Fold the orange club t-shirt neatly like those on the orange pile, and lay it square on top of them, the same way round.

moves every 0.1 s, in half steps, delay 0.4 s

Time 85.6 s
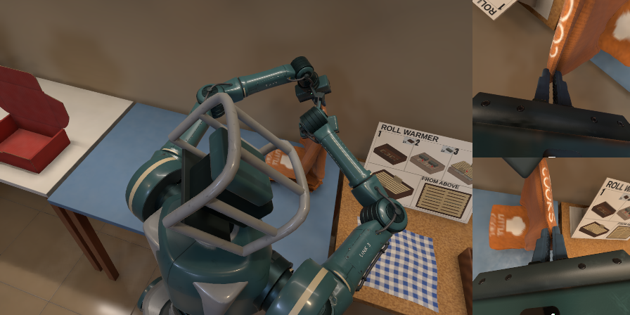C547 R584673442543571556590458484006e597660351 L589675480555580524416553515008e490645441

R528506499497506485500 L535506498498504483500
R526506498497504485500 L535508498496504482500
R524508497497504485500 L534510495496504482500
R525510495497504485500 L531508496498502483500
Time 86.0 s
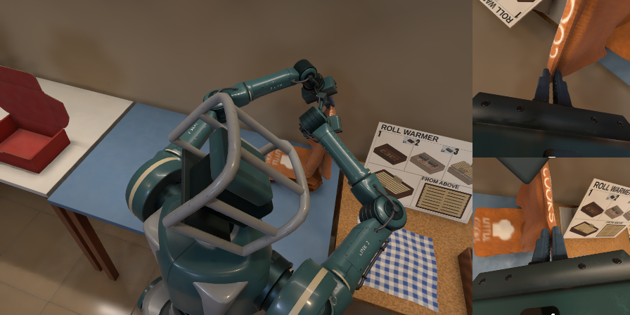C547 R589674443552568552585451480006e597659351 L597675480564574520423561519008e495648440

R522510496499502486500 L527508496498502483500
R522510496498502487500 L524508497497500485500
R520512497497502489500e506492492 L520512497498500487500
R518512496496500491500e506488492 L519510494499500488500
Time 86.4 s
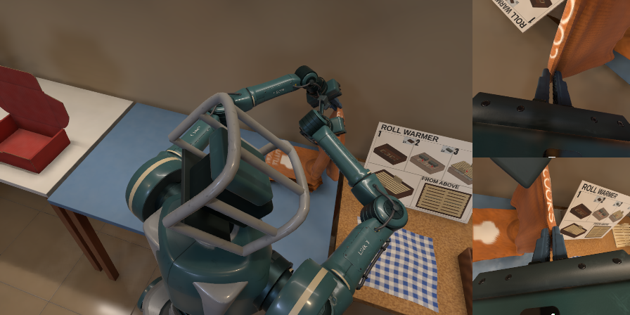C547 R595675442561563549578442478006e597659351 L605676479573566516432571519008e497652439

R514512496498500492500e507494490 L515512497498498490500
R511514497499500493500e505504496 L514516496498498492500
R511514497498500495500e503502495 L513512498498498490500
R509516496498500495500 L510516498499500493500
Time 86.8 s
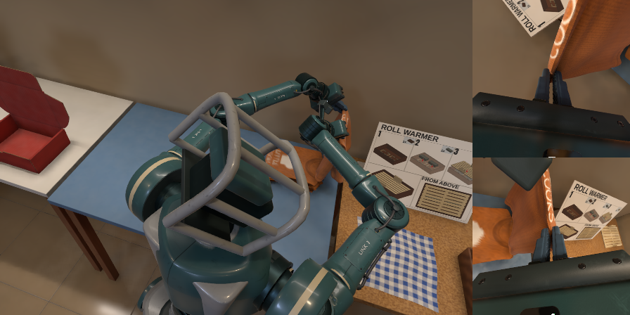C547 R600678442567558547572434478006e598659350 L610678478580558515440578518008e499656438

R509514496498500495500 L507516499498500495500
R508508498 L508508498498498495500
R504508497 L503508499500498496500
hold
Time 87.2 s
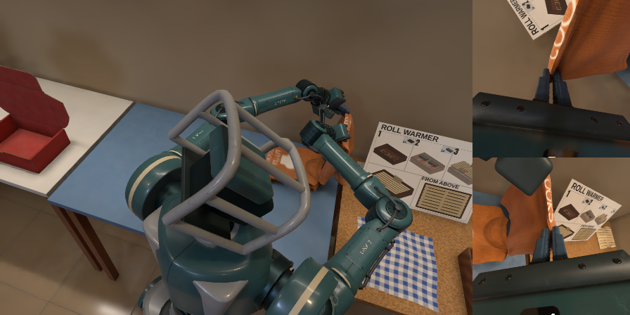C547 R603680441570555546568430479006e599658349 L613681478584553515445582517008e499660438

hold
R500500500
hold
hold
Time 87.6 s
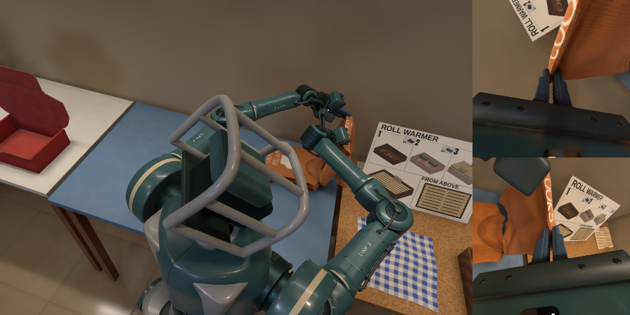C547 R604683440571553546567428480006e599659348 L615684477585550515448584516007e499663438

hold
hold
hold
hold
